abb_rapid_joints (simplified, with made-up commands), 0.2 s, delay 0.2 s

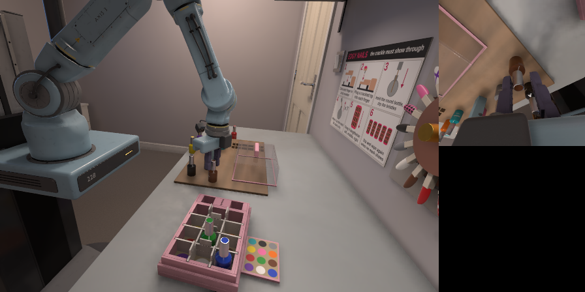R joints -16 39 -9 117 5 30 21, 506 73 68, -1 -1 -100, -50 -87 1, 27. Torso joints 495. Base. Camera 604 -494 342, -14 92 -36, 98 18 6
MoveAbsJ [-16.1,39.1,-8.8,116.7,4.7,29.6,20.5], v10, fine, tool0;
g_MoveTo 26.5;
Set_torso [494.9];
Set_base [0.0,0.0,0.0];

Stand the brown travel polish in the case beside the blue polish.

MoveAbsJ [-16.1,39.1,-8.7,116.7,4.7,29.6,20.5], v10, fine, tool0;
g_MoveTo 0.0;
Set_base [0.0,-0.1,0.0];
